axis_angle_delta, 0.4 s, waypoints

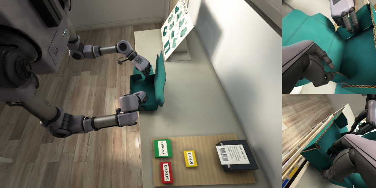R 365 -95 840, 34 -9 -94, 1 100 -9, 35, tips 15 23 124, 23 73 125, 5 73 125, -11 40 66, -27 37 59. L 408 96 875, 38 -8 -92, -52 80 -28, 0, tips 12 -34 123, 21 -53 123, 5 -44 63, -12 -43 56, -28 -40 51. Base. Camera 389 -488 1559, -3 55 -83, 100 -6 -8

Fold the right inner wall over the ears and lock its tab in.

right position: 0.0 0.0 -0.1; rotation: -0.99 0.14 0.08 0.1; gripper: 3.4; thumb: 0.1 0.0 -0.1; index: 0.0 -0.1 0.0; middle: 0.0 0.1 0.0; ring: 0.0 0.0 -0.1; little: 0.0 0.0 0.0
left position: -0.6 0.6 1.7; rotation: -0.15 0.65 -0.74 17.0; gripper: 1.2; thumb: 0.3 0.7 0.2; index: 0.1 -1.2 0.2; middle: 0.0 0.1 1.0; ring: 0.0 0.3 0.8; little: 0.0 0.2 0.7
base: 0.0 0.0 0.0
